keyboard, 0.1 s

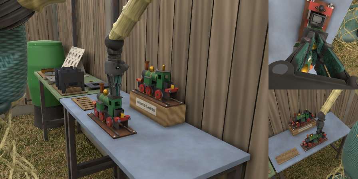R -87 297 1073, 1 100 1, -86 1 -51, 8. Base. Camera 484, 0 26 97, 100 -2 0

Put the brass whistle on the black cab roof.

> f1 w1 z16
